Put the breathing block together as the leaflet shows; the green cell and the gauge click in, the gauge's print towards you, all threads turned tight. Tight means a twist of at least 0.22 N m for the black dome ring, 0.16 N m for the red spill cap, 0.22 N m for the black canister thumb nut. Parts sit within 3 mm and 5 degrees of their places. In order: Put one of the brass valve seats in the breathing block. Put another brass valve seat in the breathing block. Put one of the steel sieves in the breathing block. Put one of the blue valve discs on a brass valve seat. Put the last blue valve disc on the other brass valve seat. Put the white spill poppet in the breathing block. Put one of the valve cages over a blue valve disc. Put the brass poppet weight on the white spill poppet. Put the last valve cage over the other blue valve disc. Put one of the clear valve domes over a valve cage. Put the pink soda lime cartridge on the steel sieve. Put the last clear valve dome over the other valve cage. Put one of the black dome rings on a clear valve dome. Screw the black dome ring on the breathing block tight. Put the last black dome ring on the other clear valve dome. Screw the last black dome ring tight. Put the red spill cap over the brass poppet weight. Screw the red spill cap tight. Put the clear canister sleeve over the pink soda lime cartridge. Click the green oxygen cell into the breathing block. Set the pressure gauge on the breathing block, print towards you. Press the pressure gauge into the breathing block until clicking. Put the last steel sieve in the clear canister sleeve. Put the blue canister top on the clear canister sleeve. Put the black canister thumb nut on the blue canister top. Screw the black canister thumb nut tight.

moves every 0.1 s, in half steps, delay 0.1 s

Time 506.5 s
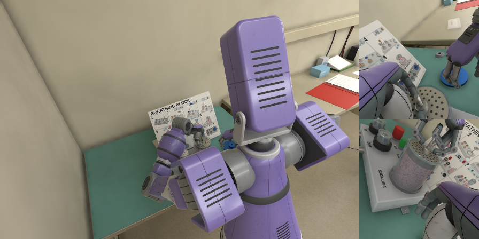C537 R557705451500600499408500540050t515514624i523579625m507579625r490540566e648645417 L518687445526596491466500406017t517476607i517431608m506456565r490458558e465672366

R544512589500528500500 L476434490500496502500m500500506r500501505
R531518567502522500500 L446452481502490508500m500500505r500500504
R519526540502516500500 L417478472504484512500
R508520516 L403494464504480512500m500500502
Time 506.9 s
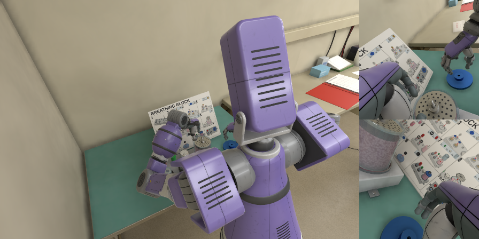C537 R565708468500600499417500555050t515514624i523579625m507579625r490540566e648645417 L510676443523597493471500404019t517477607i517430608m506456573r490460565e461667368

R502508504 L401496462502480514500r500500501
L399496464502480514500
L403496466500480514500
L401496466500480516500e465486443
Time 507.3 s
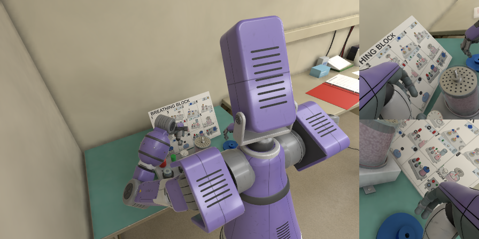C537 R565710469500600500418500557050t515514624i523579625m507579625r490540566e647646417 L489676435515599499485501401019t517477607i517430608m506456574r490460566e451666356

L405496466500480516500
L407496468500480514500
L417498472500482512500
L432498477500486510500
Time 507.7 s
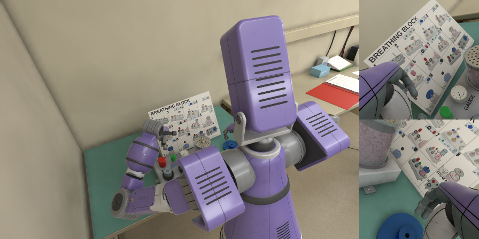C537 R565710469500600500418500557050t515514624i523579625m507579625r490540566e647646417 L470675428505600500499500400019t517477607i517430608m506456574r490460566e444662344

L452498483498490508500
L474498491
hold
hold
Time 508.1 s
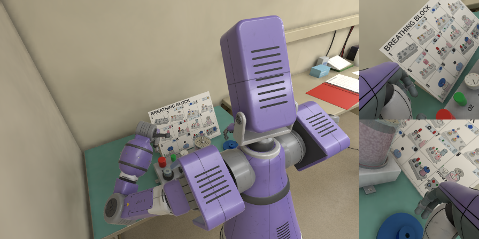C537 R565710469500600500418500557050t515514624i523579625m507579625r490540566e647646417 L461674425500600500505500400019t517477607i517430608m506456574r490460566e441659338

hold
R502510500
R504522502
R504536500500500498500
R502540500
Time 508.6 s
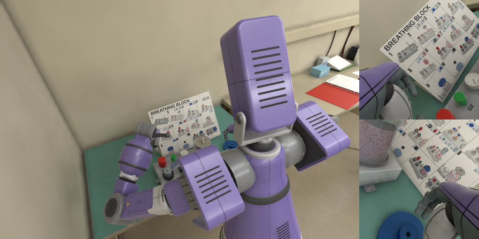C537 R565712469500600500418500557050t515514624i523579625m507579625r490540566e647647417 L461674425500600500505500400019t517477607i517430608m506456574r490460566e441659338

R500536500
R502530500
R500516500
R500506500
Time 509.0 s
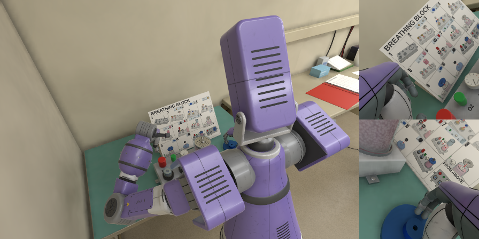C537 R566719469501600500418501557050t515514624i523579625m507579625r490540566e645650416 L461674425500600500505500400019t517477607i517430608m506456574r490460566e441659338

hold
Rt500503500i500498500m500497500
Rt500505500i500495500m500495500
Rm500495500
Rt500504500i500496500m500495500
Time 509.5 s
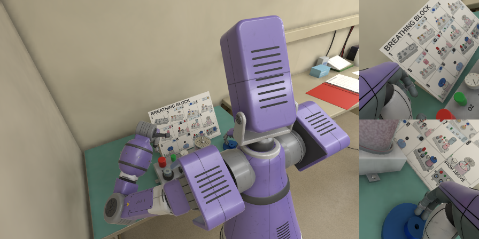C537 R566720469501600500418501557045t515517624i523577625m507577625r490540566e645650416 L461674425500600500505500400019t517477607i517430608m506456574r490460566e441659338

Rt500504500i500496500m500495500
Ri500496500m500495500
Rt500503500i500496500m500495500
Rt500503500i500496500m500495500
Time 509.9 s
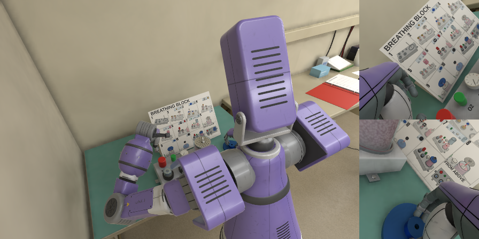C537 R566720469501600500418501557034t515521624i523571625m507570625r490540566e645650416 L461674425500600500505500400019t517477607i517430608m506456574r490460566e441659338

Rt500504500i500496500m500495500
Rt500499500i500501500m500499500
Rt500507498i500498499m500497498r500500499
Rt501515497i499494499m499493497r500500497
Rt502520495i499491498m499490496
Rr500500497
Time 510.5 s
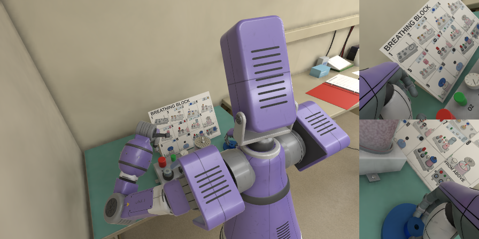C537 R566720469501600500418501557029t515524624i523569625m506567625r490540565e645650416 L461674425500600500505500400019t517477607i517430608m506456574r490460566e441659338

R500498500t502519495i499490497m500489496r500500497
R500482500r500500497
R498458500i499490498m500490497r500500497
R492432498r500501497
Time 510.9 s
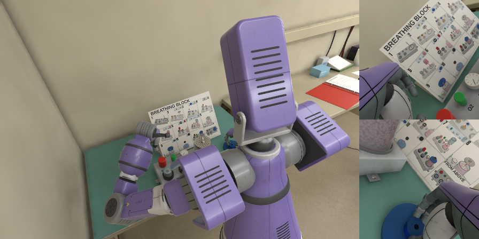C537 R566719469501600500418501557027t515525624i523568625m506566625r490540561e646650416 L461674425500600500505500400019t517477607i517430608m506456574r490460566e441659338

R484414496
R472408491
R460406487r500501498
R446410481
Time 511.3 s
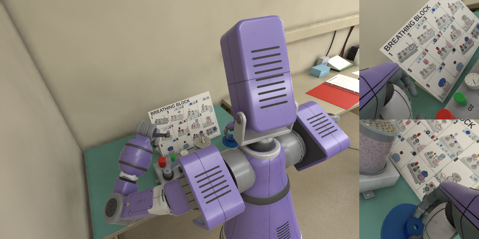C537 R563704468501600500418500557027t515525624i524568625m506566625r490541558e647645418 L461674425500600500505500400019t517477607i517430608m506456574r490460566e441659338

R438416479
R432422477r500501499e455508539
R429422475
R429426475
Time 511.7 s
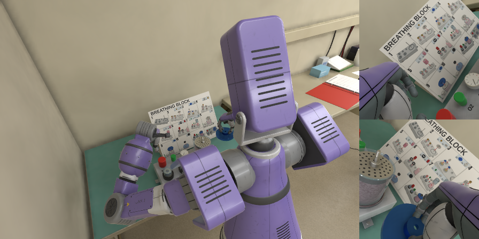C537 R551686464501600500418500557027t515525624i524568625m506566626r490542556e640645424 L461674425500600500505500400019t517477607i517430608m506456574r490460566e441659338

R427424475
R432430477
R440438479
R456466483
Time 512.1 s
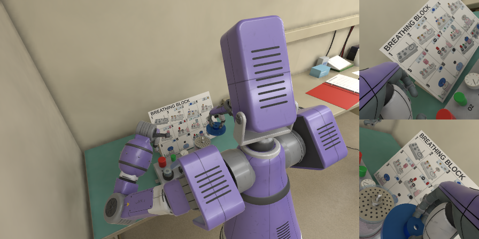C537 R537671458501600500418501557027t515525624i524568625m506566626r490543556e626647433 L461674425500600500505500400019t517477607i517430608m506456574r490460566e441659338

R470492489
R486506494
hold
hold
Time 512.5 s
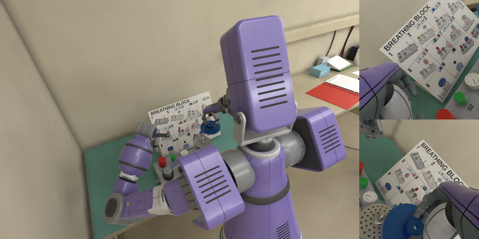C537 R530667456501600500418501557027t515525624i524568625m506566626r490543556e619647436 L461674425500600500505500400019t517477607i517430608m506456574r490460566e441659338

R490502490
R480506480
R469510473500500502500
R467510471
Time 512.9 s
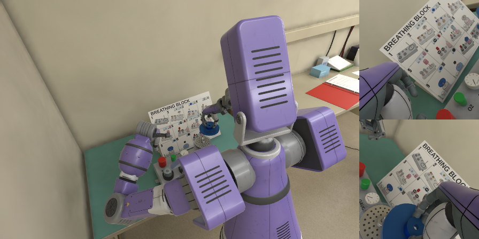C537 R528668454501600500418501557027t515525624i524568625m506566626r490543556e617648437 L461674425500600500505500400019t517477607i517430608m506456574r490460566e441659338

R465512469
R467512471
R474522477
R482532482502500502500
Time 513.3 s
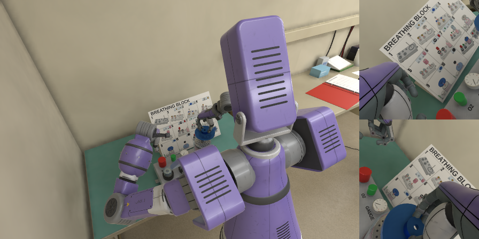C537 R521670448500600500418500557027t515525624i524568625m506566626r490543556e611652437 L461674425500600500505500400019t517477607i517430608m506456574r490460566e441659338

R490542490
R498544496
R500540500
R500532500
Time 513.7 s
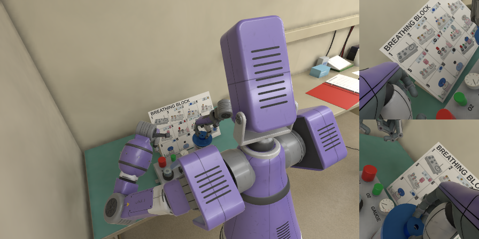C537 R518678446499600501418499557027t515524624i524568625m506566625r490543556e610656435 L461674425500600500505500400019t517477607i517430608m506456574r490460566e441659338

R500518500
Rt500519495
hold
hold
